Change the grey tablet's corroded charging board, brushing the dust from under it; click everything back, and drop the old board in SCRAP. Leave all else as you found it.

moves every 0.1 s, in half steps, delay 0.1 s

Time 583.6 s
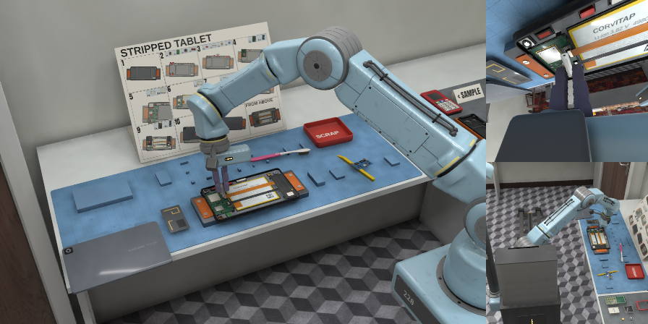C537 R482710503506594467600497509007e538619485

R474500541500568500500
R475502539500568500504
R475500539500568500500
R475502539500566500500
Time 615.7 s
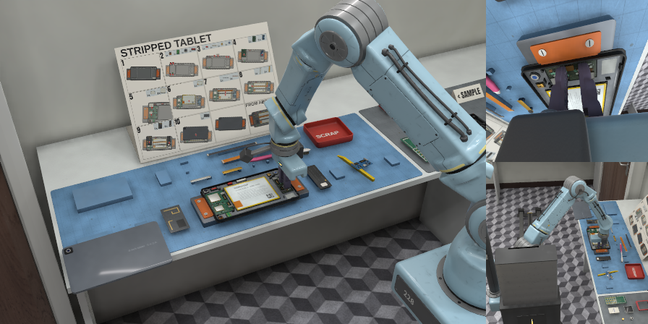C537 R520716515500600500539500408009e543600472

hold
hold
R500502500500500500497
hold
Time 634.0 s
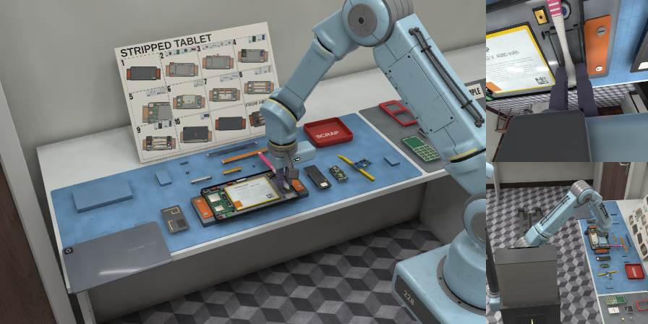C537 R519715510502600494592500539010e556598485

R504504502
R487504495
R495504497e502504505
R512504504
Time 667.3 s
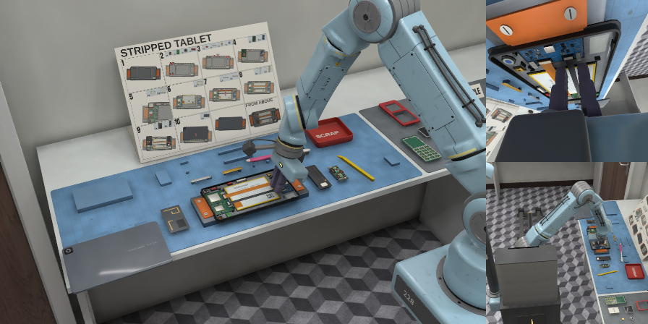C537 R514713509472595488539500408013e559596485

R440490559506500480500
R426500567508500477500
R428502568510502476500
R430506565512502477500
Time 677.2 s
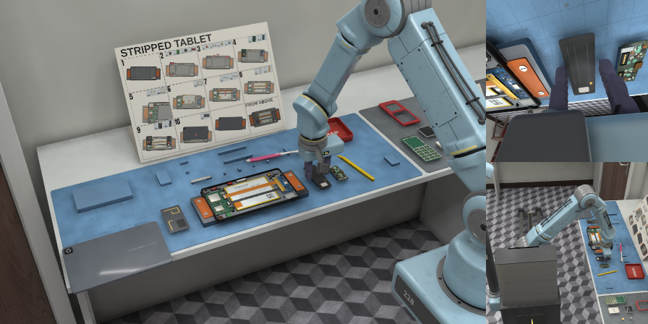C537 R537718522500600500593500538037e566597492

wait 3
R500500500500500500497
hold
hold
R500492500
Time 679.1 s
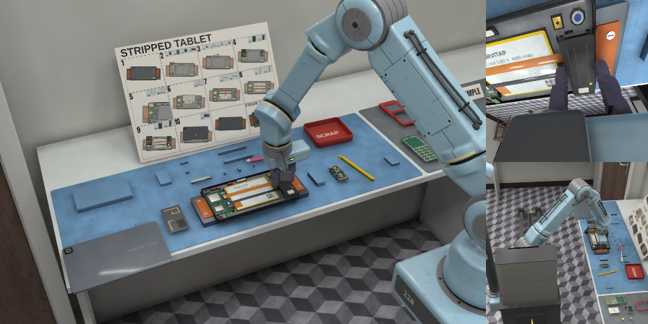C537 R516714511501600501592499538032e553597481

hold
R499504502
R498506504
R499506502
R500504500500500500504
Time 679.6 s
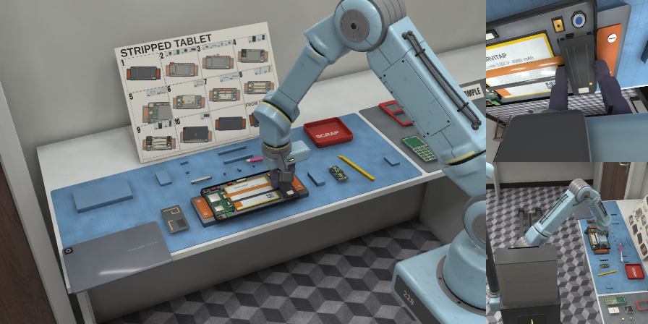C537 R516715511501600501592499538032e553598481

hold
R500500500
R500494500
R501488498
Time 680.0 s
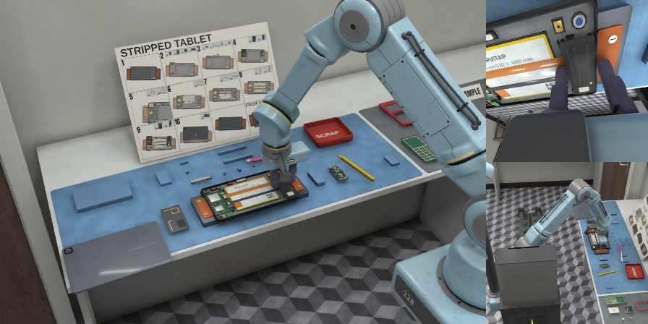C537 R516715511501600501592499539036e552598481

R510490498
R521494500499500502500
R526498502
R526498502499500502500
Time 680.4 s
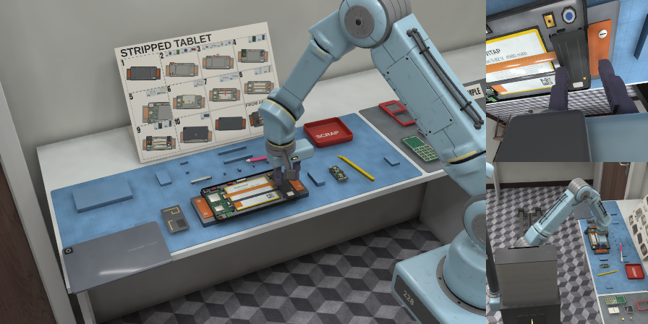C537 R519713511500600501592499539036e556596481

R515500501
hold
hold
hold
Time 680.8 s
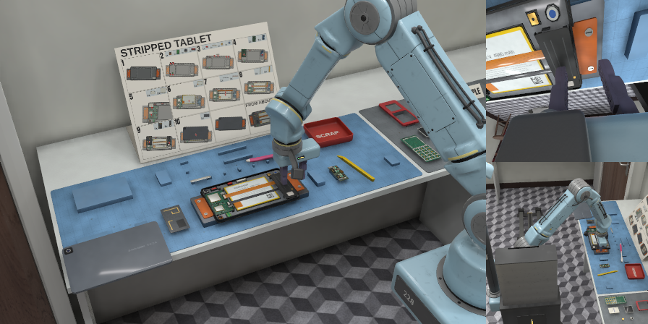C537 R521713511500600500592500539036e557595482

R500504500
R500508500
R500514500
R500518500
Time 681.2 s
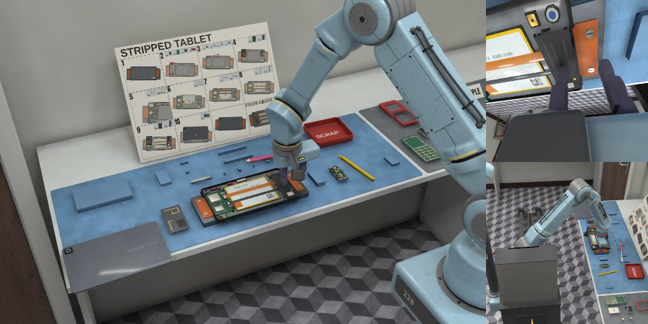C537 R521714512500600500592500539036e557596482

R500518500
R500526500
R500534500
R500540500e490526519
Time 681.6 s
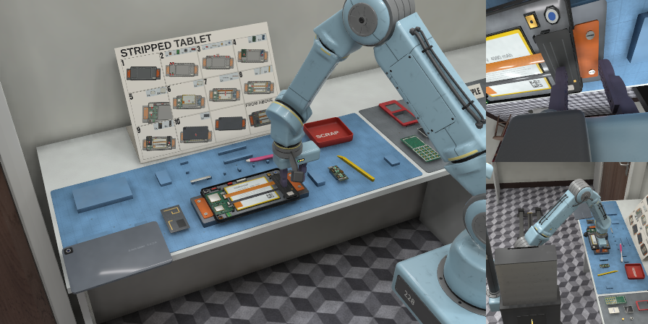C537 R521715511499600501592501539036e556597483

R500540500
hold
hold
R500518500
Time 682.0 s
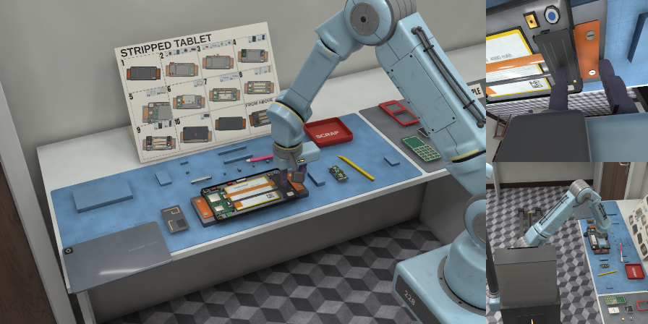C537 R521715511499600501592501539036e557597484

R497496501499502497475
R486476504500512500500
R470458509502526501500
R450468514500542500500
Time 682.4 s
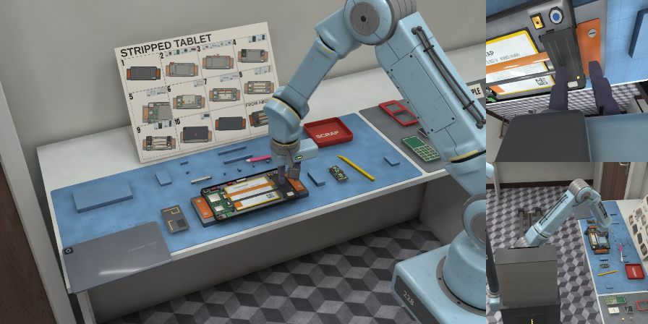C537 R518710512500600500596500529012e557595481

R433490516500556500500
R429502519500562500500
R429500519500562500500
R426500520500562500500
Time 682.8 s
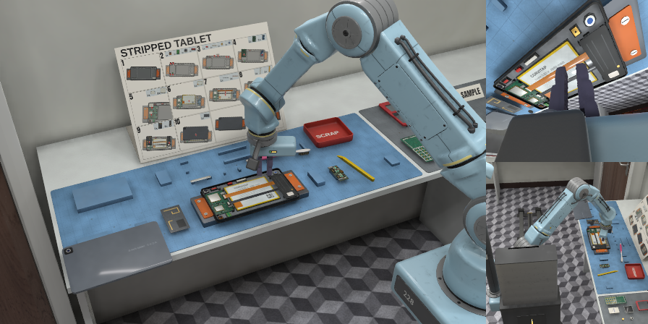C537 R503709516500600500599500485011e546601477

R427502518500560500500
R427500518502562501500
R428500521502562501500e456550493
R428502521500562500500
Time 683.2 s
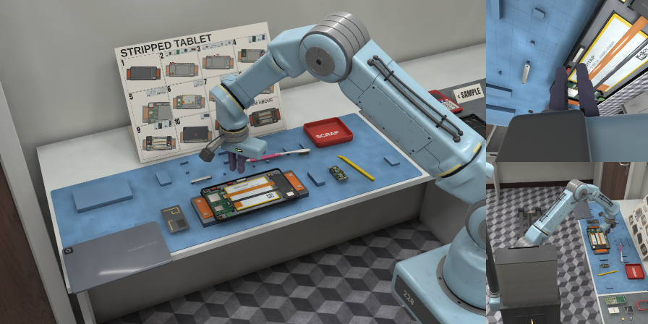C537 R489709519500600500584500446011e537608474

R430502522500562500500
R425504517502562501500
R433512516501558503500
R453534511499540502500
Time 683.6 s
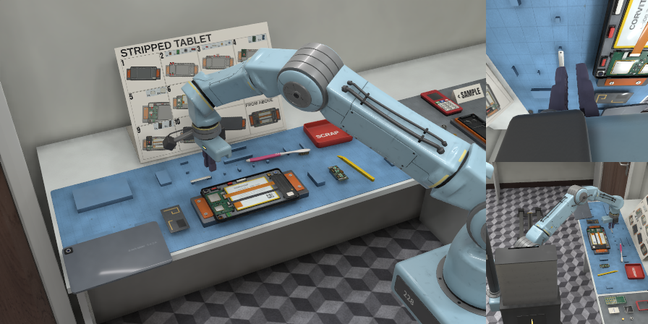C537 R471710524500600500546500411011e526626473

R478548507500518500500
R494538503502506501500
R499516502
hold
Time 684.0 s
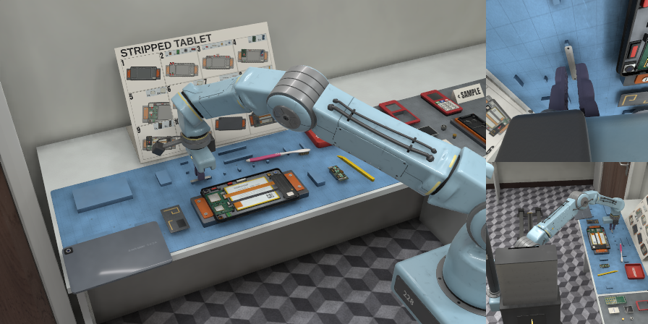C537 R468717525500600500538500407011e523634474

hold
R503504499
R503508499
R501510498500502500500
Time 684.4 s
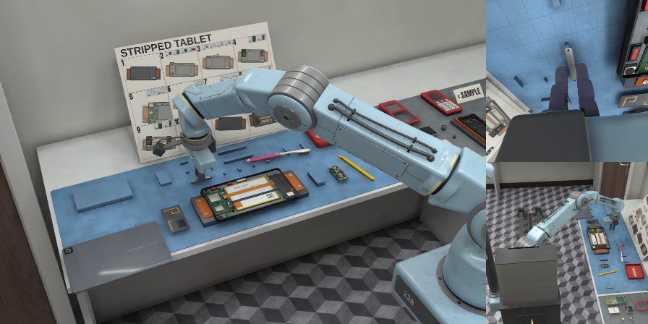C537 R469718525500600500538500408011e523634474

R501508498
R501506498
R501504498
hold
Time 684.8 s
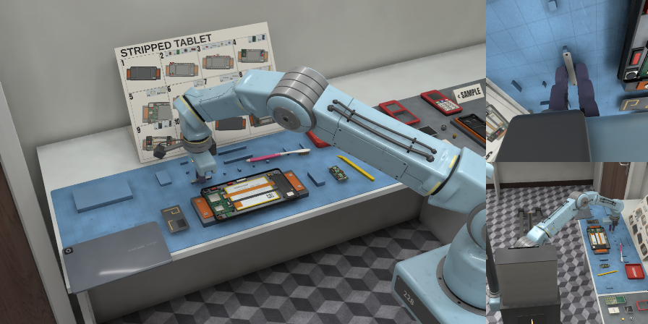C537 R469719524500600500537500407011e523634474

hold
R500500500500500500496
hold
hold
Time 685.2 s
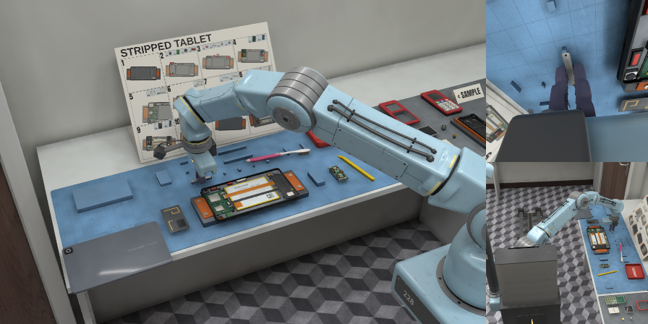C537 R469719524500600500537500407007e523634474

hold
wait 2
R500484500
R501466498500496500500
R508456489500478500500
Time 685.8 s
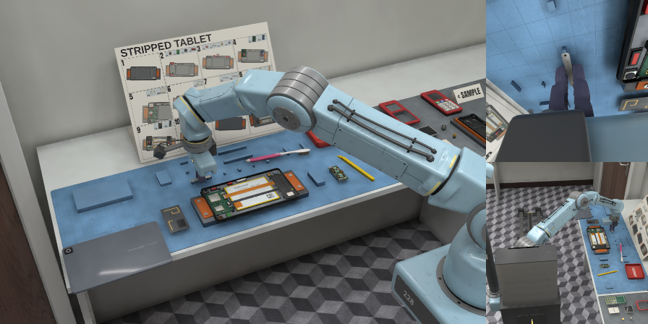C537 R469718524500600500537500407007e523633474

R515458476500458500500
R520474467500444500500
R521492464500438500500
R523500465500436500500
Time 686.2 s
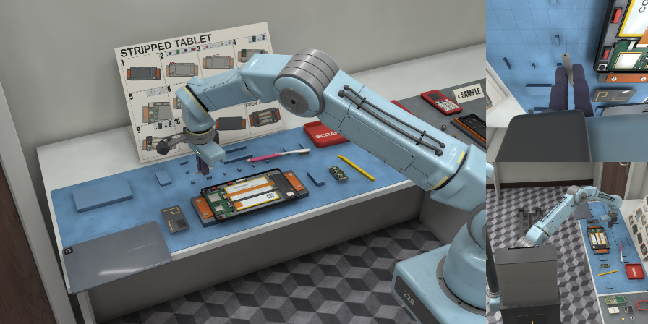C537 R472710519499600500566501425007e528620471

R523500465498436499500
R523500465499436497500e523466503
R520500466501436498500
R520498466500436500500
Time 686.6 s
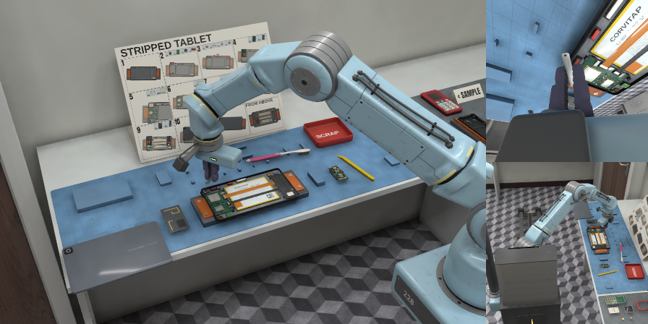C537 R477710512500600500592500460007e531614471

R522500462500436500500
R523502465500436500500
R522504467500438500500
R519514472500446500500
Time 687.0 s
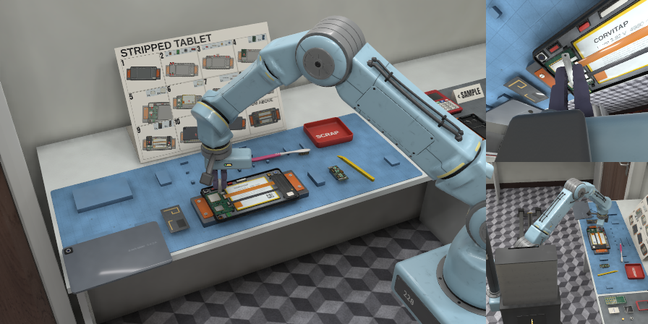C537 R482710503499600500599501514007e537607471

R515524476500458500500
R507522486501478498500
hold
R500502500500500500500
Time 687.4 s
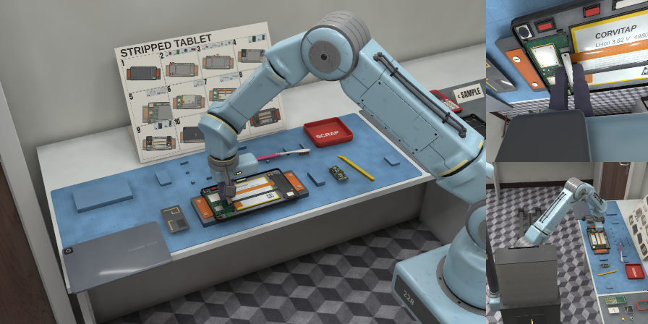C537 R485714499499600501592501538007e537607472

hold
hold
hold
R500502500
R500506500500502500500
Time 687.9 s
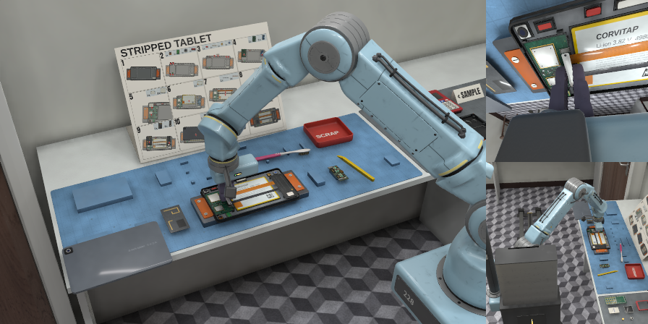C537 R485715499499600501592501538007e537607472

R500506500
R500504500500502500504
hold
R500502500
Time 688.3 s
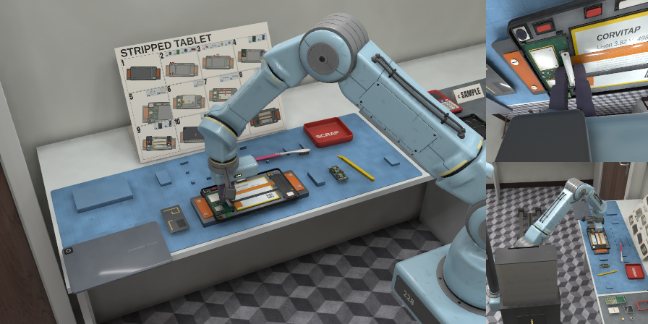C537 R485715499499600501593501537011e537607472

hold
hold
R500496500
R500492500
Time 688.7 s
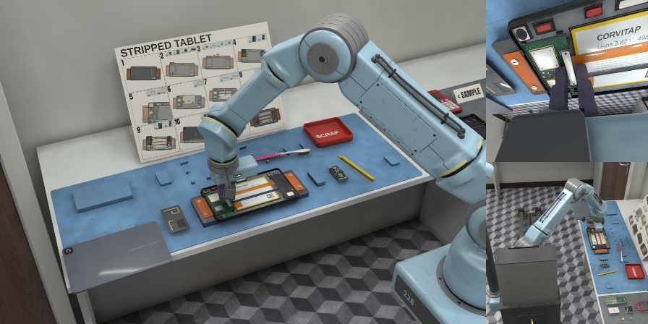C537 R485715499499600501593501537011e537607472

R504492502500498500500
R507496504498496499500
R505500503
hold
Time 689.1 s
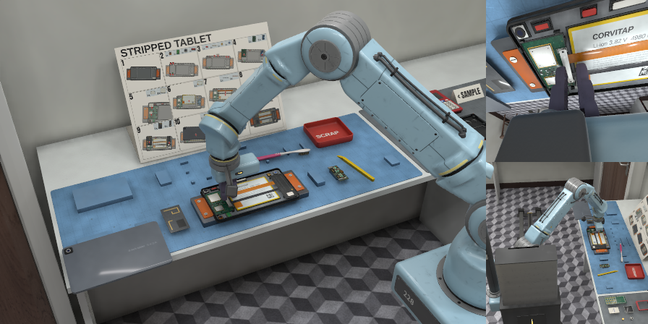C537 R486714499500600500592500539011e538607472

hold
R500500500500500500489
hold
hold
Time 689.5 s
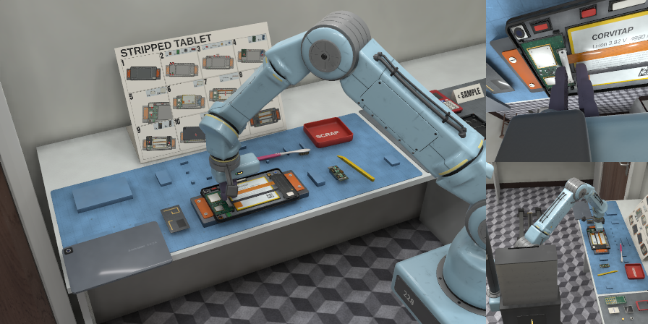C537 R486714499500600500592500539003e538607472

hold
hold
hold
hold
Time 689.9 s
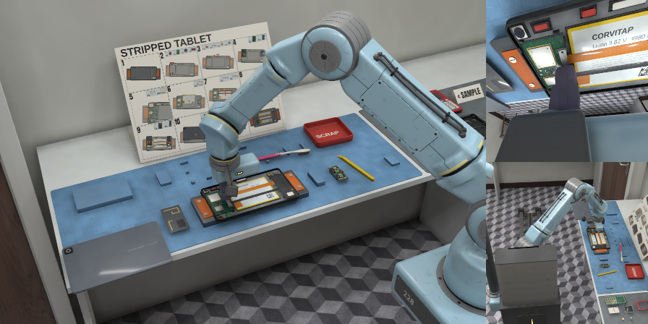C537 R486714499500600500592500539000e538607472

R500504500
R500510500
R500514500
R501516498
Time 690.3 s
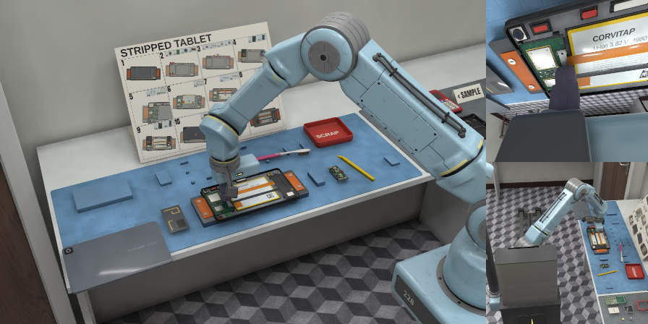C537 R486715499499600500592501539000e537607473

R501522498
hold
hold
R500498500
R495478497501500498540
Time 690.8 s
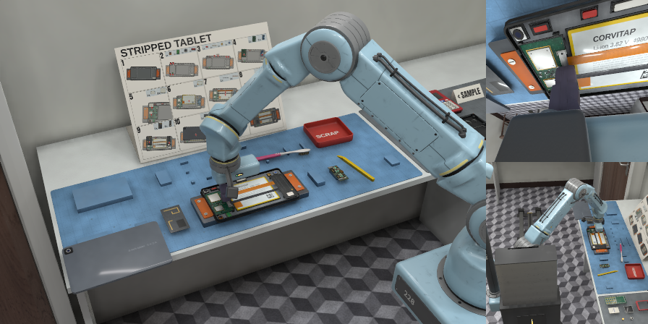C537 R486715499499600500592501539000e537607473

R463466485500500500540
R426470470500500500540
R402488462500500500540e457538475
R395496458e450552476
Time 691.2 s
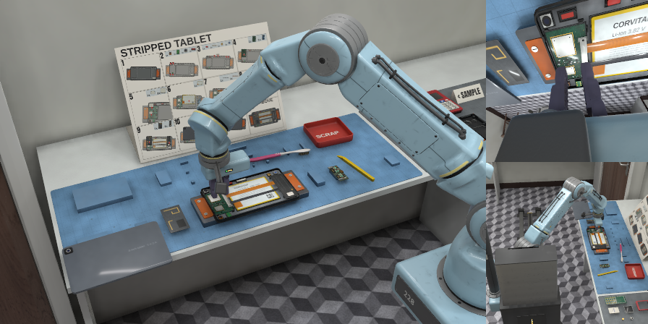C537 R478710496500600500592500539023e535608468

R394502457e444566473
R400510458
R432530471
R468548488
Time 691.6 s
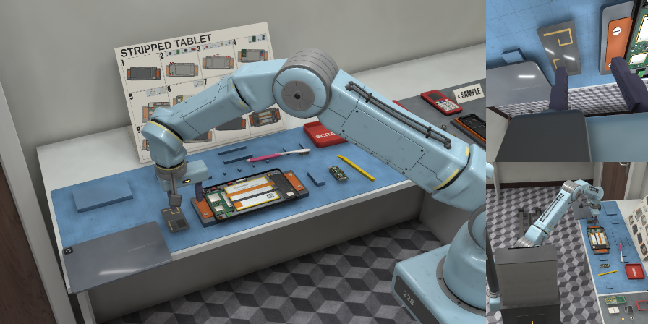C537 R455710487500600500592500539050e523621462

R490538497
R497516501
R500502500
hold
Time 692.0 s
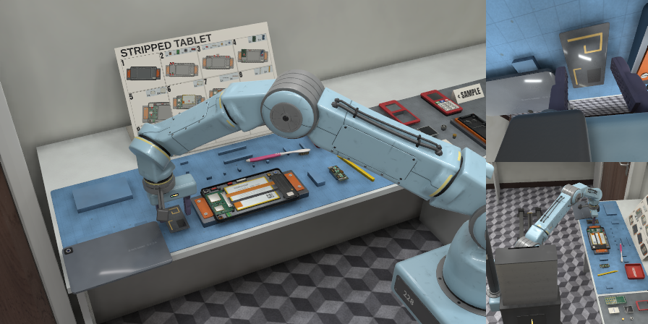C537 R451717485499600500592500539050e520629462

hold
R500506500
R500510500
R502510501
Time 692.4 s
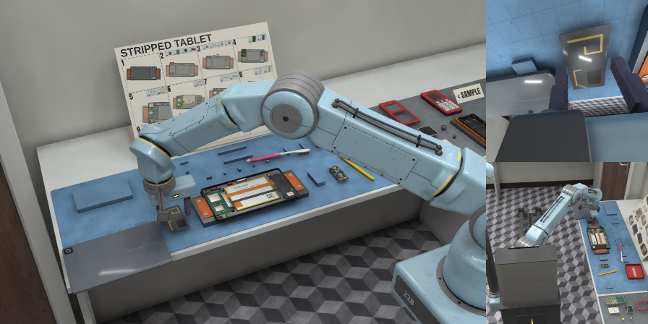C537 R451718485499600500592501539050e519629462

hold
R502502501
R500500500500500500494
hold
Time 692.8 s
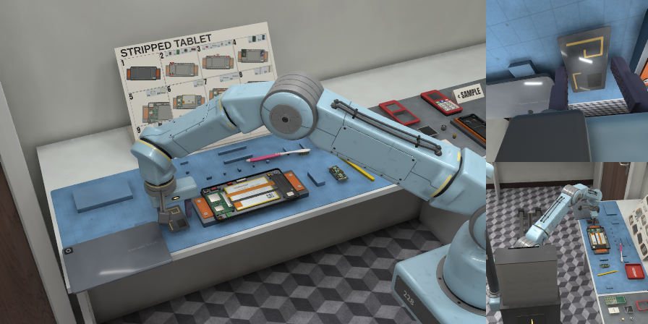C537 R451719485499600500592501539049e519630462

hold
hold
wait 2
R500486500
R506472501
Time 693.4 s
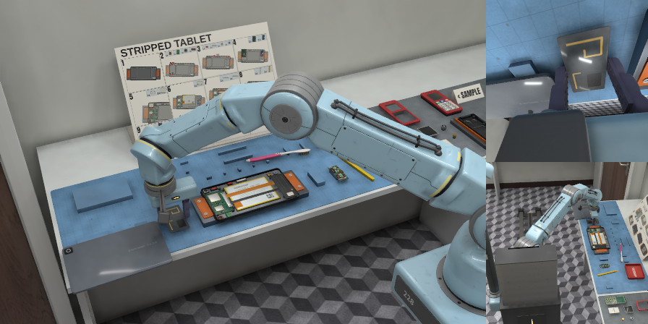C537 R451719485499600500592501539046e519630462

R530460511
R559460525
R584472538499500502500
R596494542
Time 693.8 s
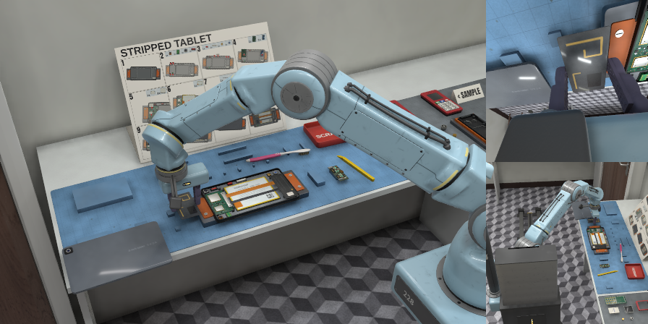C537 R463710490499600500592501539046e527616465

R583512535499500502500
R560520523
R532518512
R509510505
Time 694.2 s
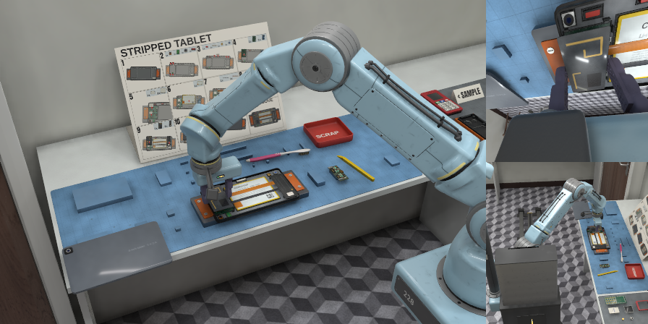C537 R476713496498600500592502539046e533610469

hold
R500500500
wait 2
R500502500
R498504499498502499500
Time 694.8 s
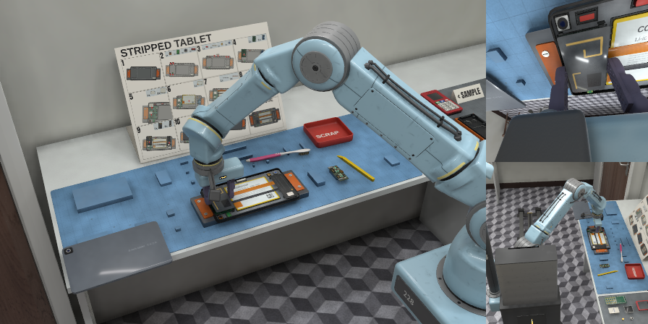C537 R476714496498600500592502539046e533610470

hold
R500504500500500500504
hold
R501500498
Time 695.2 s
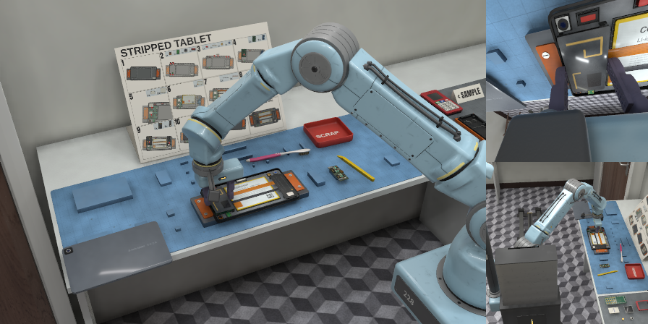C537 R476715496498600499592502538048e533611470

R498494499
R500488500
R507490504e510492507
R517496507
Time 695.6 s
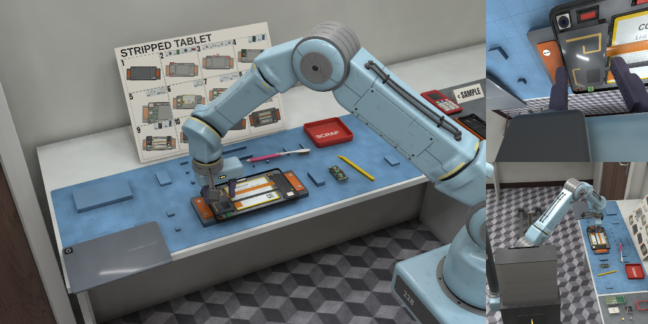C537 R477713496498600499592502538050e534610470

R520500509501500498500
R520498506
R520500509501500498500
R519500510501500498500
